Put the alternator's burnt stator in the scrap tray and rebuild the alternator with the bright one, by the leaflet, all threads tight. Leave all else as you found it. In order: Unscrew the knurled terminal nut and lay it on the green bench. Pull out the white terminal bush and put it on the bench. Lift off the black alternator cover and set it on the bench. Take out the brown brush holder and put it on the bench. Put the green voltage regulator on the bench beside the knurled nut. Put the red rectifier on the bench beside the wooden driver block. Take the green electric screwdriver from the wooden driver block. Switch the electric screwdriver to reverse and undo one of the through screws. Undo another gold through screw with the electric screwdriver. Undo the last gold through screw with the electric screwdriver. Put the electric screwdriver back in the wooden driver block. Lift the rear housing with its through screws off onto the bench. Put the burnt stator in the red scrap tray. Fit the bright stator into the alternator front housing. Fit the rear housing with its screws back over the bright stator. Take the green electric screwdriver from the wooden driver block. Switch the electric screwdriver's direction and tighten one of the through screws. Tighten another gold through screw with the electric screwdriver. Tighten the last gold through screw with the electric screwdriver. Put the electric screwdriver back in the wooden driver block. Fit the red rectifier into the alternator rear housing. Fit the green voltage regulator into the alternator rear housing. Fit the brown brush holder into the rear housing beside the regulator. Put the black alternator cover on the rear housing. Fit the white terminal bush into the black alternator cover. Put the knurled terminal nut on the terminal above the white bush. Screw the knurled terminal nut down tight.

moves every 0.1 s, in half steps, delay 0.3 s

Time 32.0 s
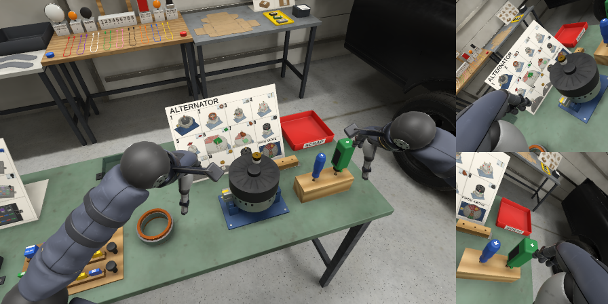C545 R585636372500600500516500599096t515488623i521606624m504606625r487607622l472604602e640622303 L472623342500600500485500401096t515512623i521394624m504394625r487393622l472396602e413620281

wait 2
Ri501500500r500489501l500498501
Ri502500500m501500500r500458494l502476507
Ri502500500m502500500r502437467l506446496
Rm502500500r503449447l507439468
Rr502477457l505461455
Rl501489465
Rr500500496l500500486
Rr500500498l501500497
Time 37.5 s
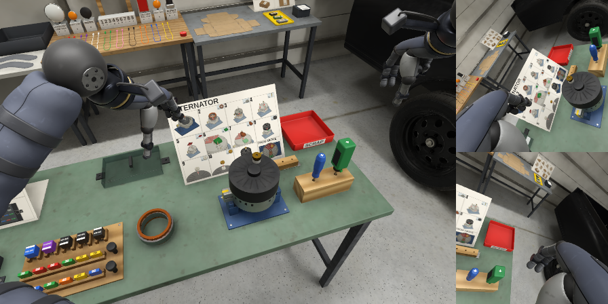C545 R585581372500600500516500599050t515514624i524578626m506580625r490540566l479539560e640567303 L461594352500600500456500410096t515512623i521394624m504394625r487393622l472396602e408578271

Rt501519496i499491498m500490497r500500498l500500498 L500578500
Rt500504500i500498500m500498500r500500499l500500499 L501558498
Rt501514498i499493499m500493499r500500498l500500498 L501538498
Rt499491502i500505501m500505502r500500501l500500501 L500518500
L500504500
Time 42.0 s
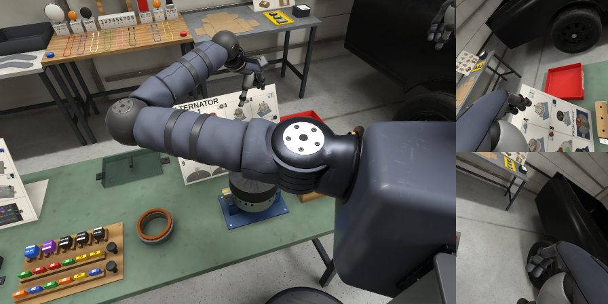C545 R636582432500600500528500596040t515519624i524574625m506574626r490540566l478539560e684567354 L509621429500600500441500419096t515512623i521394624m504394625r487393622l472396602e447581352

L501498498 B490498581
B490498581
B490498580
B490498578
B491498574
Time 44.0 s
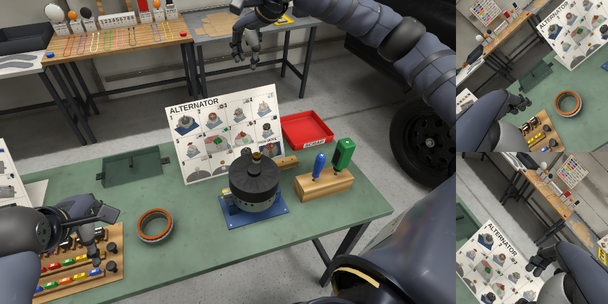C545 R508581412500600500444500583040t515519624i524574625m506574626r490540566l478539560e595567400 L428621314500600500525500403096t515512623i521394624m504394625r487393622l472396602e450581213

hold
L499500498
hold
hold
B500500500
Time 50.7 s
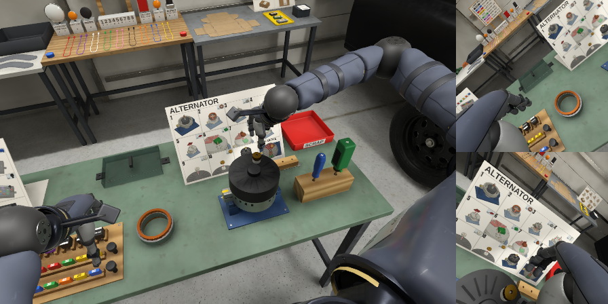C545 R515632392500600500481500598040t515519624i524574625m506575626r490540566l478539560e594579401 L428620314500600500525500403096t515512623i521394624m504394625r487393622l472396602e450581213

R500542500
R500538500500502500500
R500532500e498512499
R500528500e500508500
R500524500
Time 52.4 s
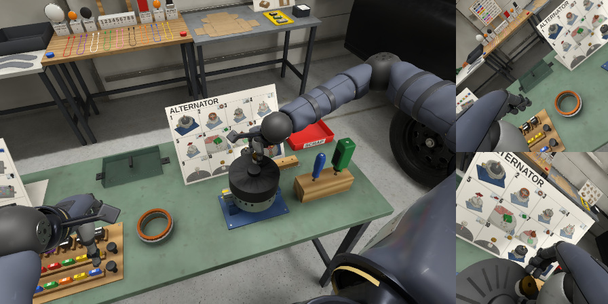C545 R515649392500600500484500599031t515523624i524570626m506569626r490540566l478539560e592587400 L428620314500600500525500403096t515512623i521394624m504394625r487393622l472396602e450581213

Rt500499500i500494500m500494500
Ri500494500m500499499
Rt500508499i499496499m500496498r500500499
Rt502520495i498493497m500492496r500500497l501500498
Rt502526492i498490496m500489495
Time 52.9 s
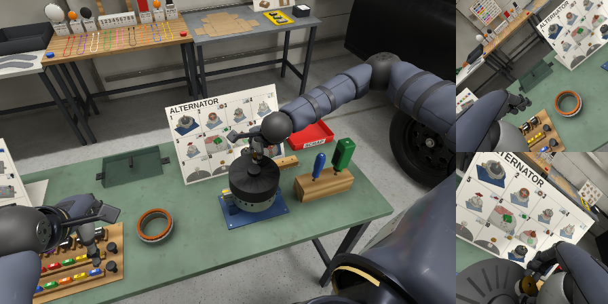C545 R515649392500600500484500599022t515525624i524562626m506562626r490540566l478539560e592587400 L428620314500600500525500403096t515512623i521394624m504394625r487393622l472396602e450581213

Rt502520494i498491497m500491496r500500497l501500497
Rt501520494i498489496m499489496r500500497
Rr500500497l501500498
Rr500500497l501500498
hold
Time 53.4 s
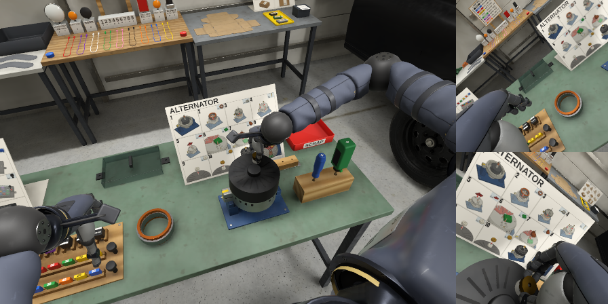C545 R515649392500600500484500599019t516528624i524562626m506562625r490540562l479539557e592587400 L428620314500600500525500403096t515512623i521394624m504394625r487393622l472396602e450581213

Rr500501497l500500498
R502500499500494500500
R502500499500474500500r500501498l500500498
R502500499500450500500t501521494r500501498l500501498
R502500499498422501500e573482514
R502500499498402501500t501524492i498488496m500488495r499501499
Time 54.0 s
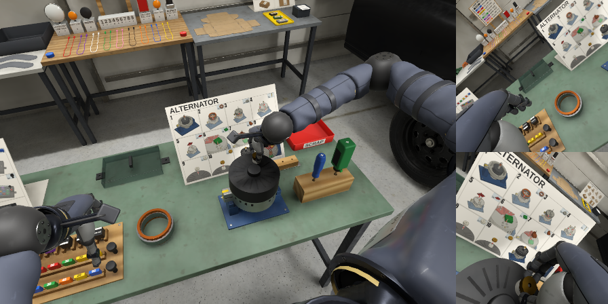C545 R515649392500600500476500597019t516527624i524561625m505562625r490541558l479540553e594587401 L428621314500600500525500403096t515512623i521394624m504394625r487393622l472396602e450581213

R502500499501396502500t501527490i498487495m500487494r499501499l500501499e581478508
R502500499501400502500t501528490i498485495m500486494r499502499
R502500501498416501500l500501499e542468500 Le502502499
R502500501498430501500
R502500501498434501500
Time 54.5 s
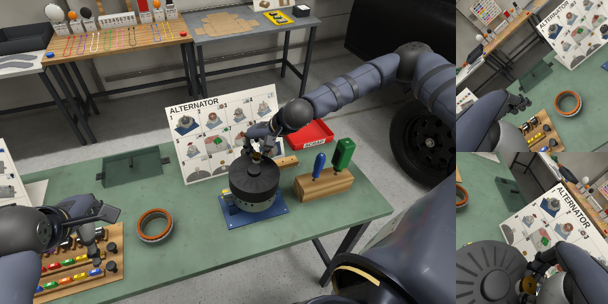C545 R515649392501600501411500545018t516528624i524561625m506562626r490542556l478541551e612582403 L428621314500600500525500403096t515512623i521394624m504394625r487393622l472396602e450581213

R502500501498438501500
R502500501501446502500
R502500501501466502500
R502500501498486501500
hold
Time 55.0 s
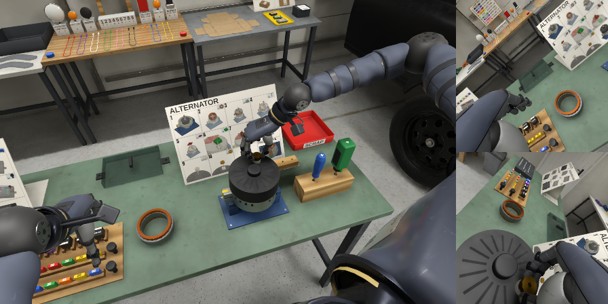C545 R515649392500600501401500487018t515528624i524561626m506562626r490543556l478542551e615578403 L428621314500600500525500403096t515512623i521394624m504394625r487393622l472396602e450581213

hold
Rt501524492i497488496m499487495
Rt500510497i499495498m500494498
Rt500499500i500501500m500501500
Rt500498500i500502500m500502500
Rt500497500i500502500m500503500
R501500502t500496500i500503500m500503500
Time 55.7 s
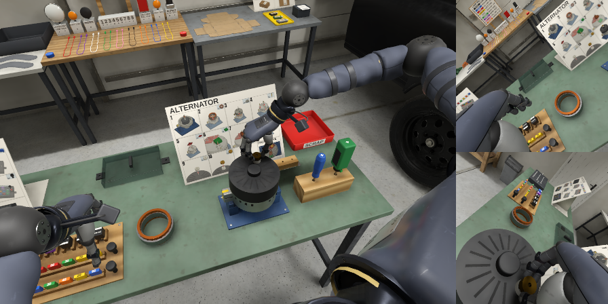C545 R515649392500600500402500481019t515528624i524562626m506563626r490543556l478542551e615579403 L428620314500600500525500403096t515512623i521394624m504394625r487393622l472396602e450581213

Rt500491500i500512499m500511499r500498504l500499503
Rt500494500i499513499m500509499r500499504
Ri499508499r500498507l501498506
Ri499501500l501499503
Rr500500504l500500503
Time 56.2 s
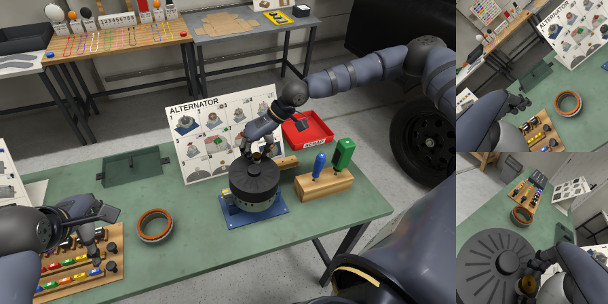C545 R515649392500600500402500481035t515520624i524571625m506571626r490542558l478541552e615579403 L428620314500600500525500403096t515512623i521394624m504394625r487393622l472396602e450581213

Rr500500502l500500502
Rt500501500r500500502
R493500498e492494500
R482498497r500500502l501500501e479490500
R476498505500506500500e479492500
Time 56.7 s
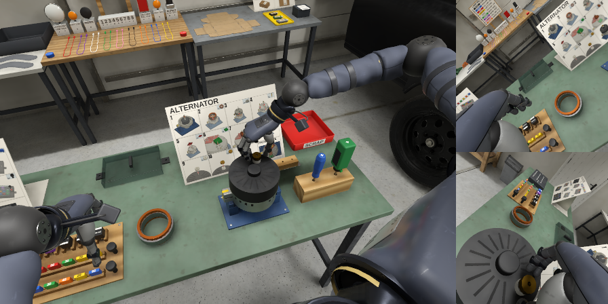C545 R515649392500600500402500481041t515519624i523575625m506575625r490541564l478540558e615579403 L428620314500600500525500403096t515512623i521394624m504394625r487393622l472396602e450581213

R474500518500514500500
R467500522500516500500l500499501
R461500515500516500500t499506500
R459500495500518500500t500508500
R464498475501518502500t502509499
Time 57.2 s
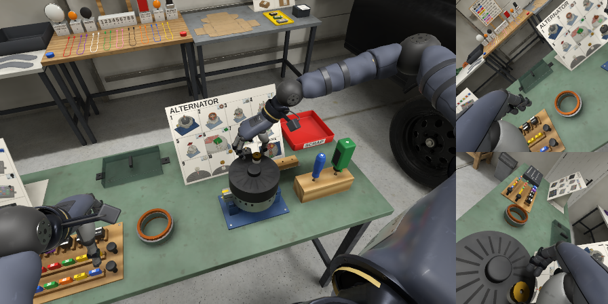C545 R510649395500600500401500489046t515513625i523575625m506575625r490541566l479539559e609578403 L429620314500600500525500403096t515512623i521394624m504394625r487393622l472396602e450581213

R488498464501518502500
R517500464502518499500t502502500
R536500481500518500500t500498500
R540500503500518500500t500497501e534494503
R535504519500518500500t499493501e530494502
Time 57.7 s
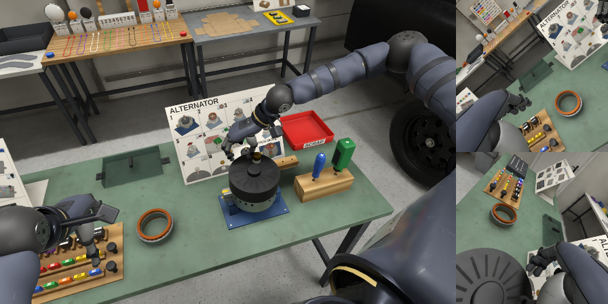C545 R504649389500600500400500505037t515523624i523575625m506575625r490541566l478539560e604575402 L428621314500600500525500403096t515512623i521394624m504394625r487393622l472396602e450581213

R527504530500518500500t496490501
R517504537499516498500t493491501
R502504543502516499500t489493500
R485502542500516500500t489499499
R472500533500516500500t492504499
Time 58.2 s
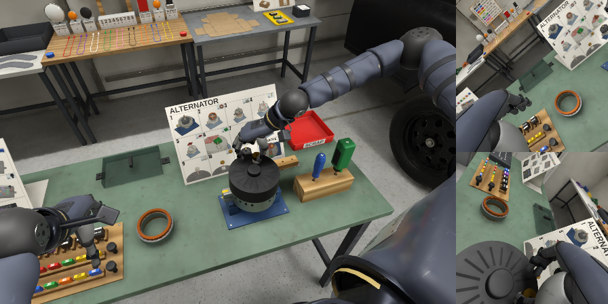C545 R512649392500600500402500521044t521516625i523575625m506575625r490541566l478539560e610574403 L428620313500600500525500403096t515512623i521394624m504394625r487393622l472396602e450581213

R463500511500518500500t499505500
R461500488502518499500t503505500
R480498473502516499500t504504500
R503500462500516500500t506502500
R524500468500518500500e509498502
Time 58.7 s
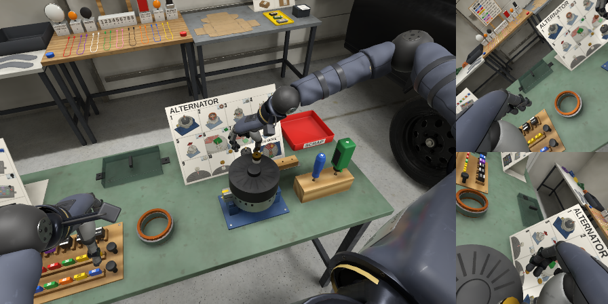C545 R505649398500600500407500537042t510518624i523575625m506575625r490541566l478539560e603576402 L428621314500600500525500403096t515512623i521394624m504394625r487393622l472396602e450581213

R537502483500518500500t505495501e517496501
R542502500500518500500t502492501
R541504513499518498500t498490502
R529502527499516498500t495491501
R517502537500516500500t492494501
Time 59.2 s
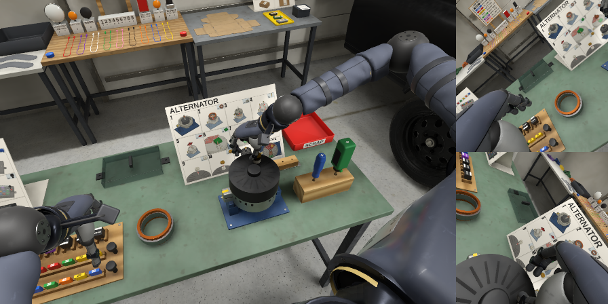C545 R509648392500600500414500552035t521525624i523575625m506575625r490541566l478539560e605576403 L428621314500600500525500403096t515512623i521394624m504394625r487393622l472396602e450582213

R504502543500518500500t490499500
R489502543502518499500t491505499
R470502527500516500500t494509499
R459500508499516498500t499509499
R468498484500518500500t502506500
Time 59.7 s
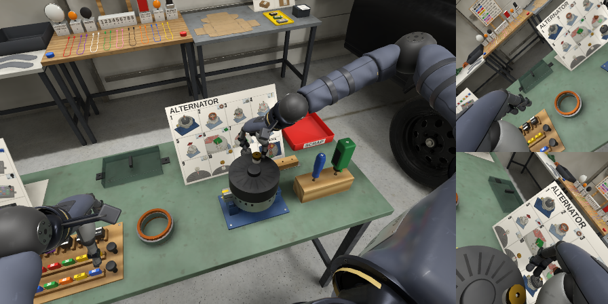C545 R512649400500600500424500565049t512511625i523575625m506575625r490541566l478539560e607577403 L429620314500600500525500403096t515512623i521394624m504394625r487393622l472396602e450582213

R488498464502518499500t504504500e467494495
R512500463502518499500t504502500
R529502471500516500500t504497501
R539502485500516500500t502493501
R541504499499518498500t499489502
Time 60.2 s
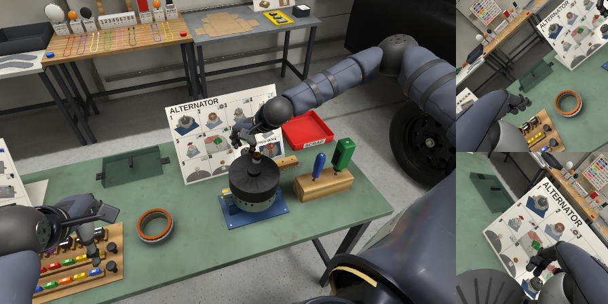C545 R506648396500600500436500577033t514527623i523575625m506575625r490541566l478539560e597577402 L428621314500600500525500403096t515512623i521394624m504394625r487393622l472396602e450582213

R537504514499518498500t494487501
R533504528499518498500t490489501
R522502541501516498500t488495500
R508502548502516499500t488502499
R486502539500518500500t493508499e485498498
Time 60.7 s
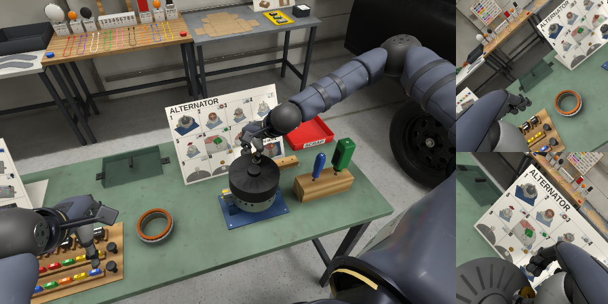C545 R514648396500600500449500586047t521512625i523575625m506575625r490541566l478539560e601578402 L428621313500600500525500403096t515512623i521394624m504394625r487393622l472396602e450582213

R465500525500518500500t498509499e463500494
R463500496500516500500t503506500e454498491
R475500472500516500500t505504501e455504490
R497498461500518500500t508501501e466504491
R516500462500518500500t507497501
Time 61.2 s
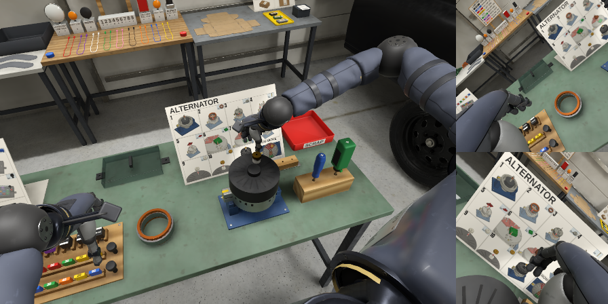C545 R510649403500600500464500593040t508519623i523575625m506575625r490541566l478539560e595578401 L428621314500600500525500403096t515512623i521394624m504394625r487393622l472396602e450581213

R530502468499516498500t504493501
R537502477499516498500t499490502
R532502487502512499500t496489501
R520502496t493492501
R509502502499500498500t493496500
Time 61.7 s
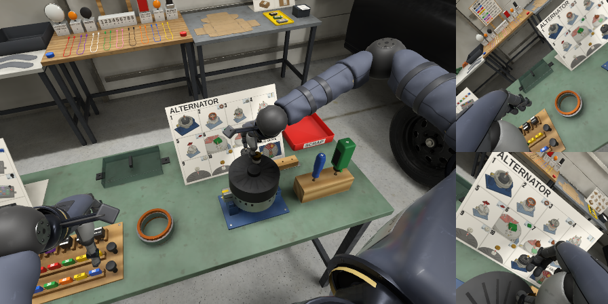C545 R512648395500600500479500598037t522523624i523575625m506575625r490541566l478539560e591579400 L428621314500600500525500403096t515512623i521394624m504394625r487393622l472396602e450582213

Rt497501500
Rt499503499
Rt500504499
Rt500504499
R506498505t501504500
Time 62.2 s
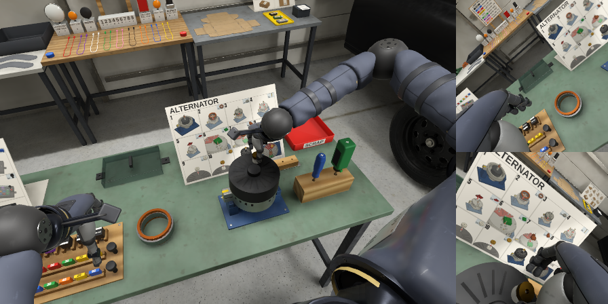C545 R515649394500600500481500598044t515516625i523575625m506575625r490541566l478539560e592579400 L428620314500600500525500403096t515512623i521394624m504394625r487393622l472396602e450582213

R513500517t500504500
R517500530t500505500
R514500540
R500500544t499510499
R476500540t502512499e491498498
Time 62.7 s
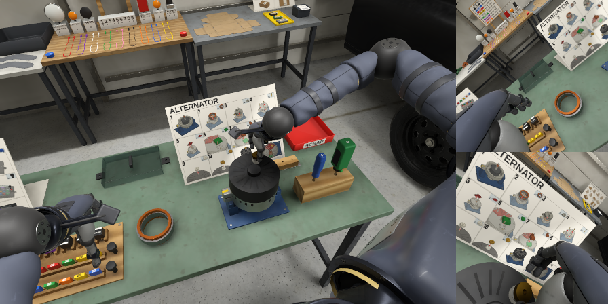C545 R517648397500600500481500598047t516513625i523575625m506575625r490541566l478539560e594579401 L428620314500600500525500403096t515512623i521394624m504394625r487393622l472396602e450582213

R459500522t504510499e471498494
R459500489t502502500e462498490
R473500464t501497500
R497498459t500495500
R517498466t499495501
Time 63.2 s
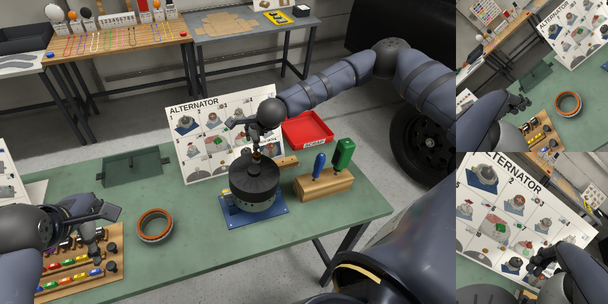C545 R511649403500600500481501598035t515524624i523575625m506575625r490541566l478539560e591578400 L428621314500600500525500403096t515512623i521394624m504394625r487393622l472396602e450581213

R531502477t497492501
R537502491t495491501
R537502506t491493500
R532502524t489497500
R519502538t491503500
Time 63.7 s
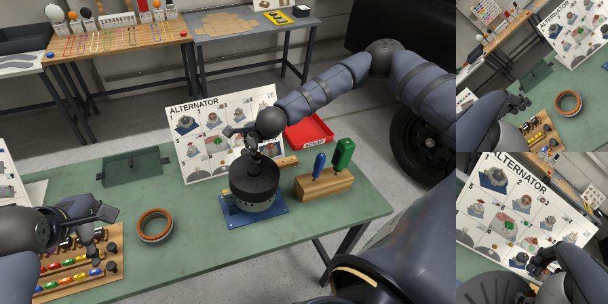C545 R513648395500600500481500598042t522518625i523575625m506575625r490541566l478539560e591579400 L428621314500600500525500403096t515512623i521394624m504394625r487393622l472396602e450582213

R502500543t494507500e516494504
R478500538t499508499e491496498
R462500519t501506499e476498495
R461500486t504503500e462502490
R474498466t505500500
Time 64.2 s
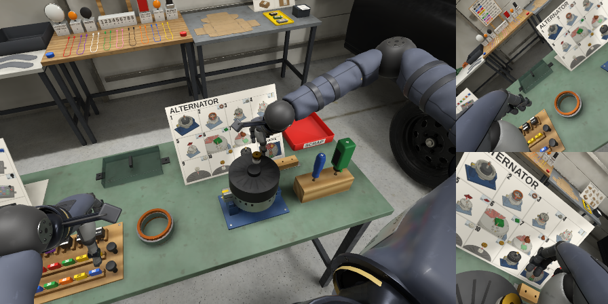C545 R516648404500600500481500598043t510517624i523575625m506575625r490541566l478539560e595578401 L429620314500600500525500403096t515512623i521394624m504394625r487393622l472396602e450581213

R496500457t506497501
R516502462t504493501
R530502473t501490502
R536502488t496488501
R537502504t492489501
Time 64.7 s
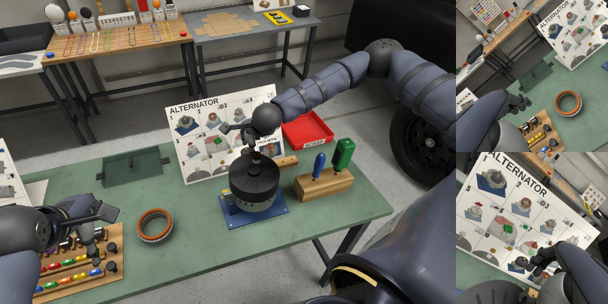C545 R510648397500600500481500598033t520527623i523575625m506575625r490541566l478539560e589579400 L428621314500600500525500403096t515512623i521394624m504394625r487393622l472396602e450582213

R533502522t490494500
R523502537t490501500
R504500543t492506499e513490502
R478500540t496510499
R460500520t500510500
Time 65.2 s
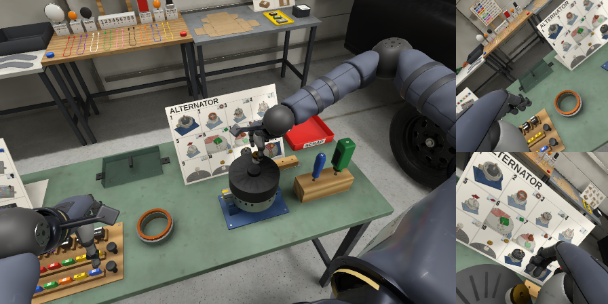C545 R517648399500600500481500598052t514508625i523575625m506575625r490541566l478539560e596579401 L429620314500600500525500403096t515512623i521394624m504394625r487393622l472396602e450582213

R459500487t503507500
R473500464t505503500
R499500459t505499500
R518502461t505495501
R531502470t501492502
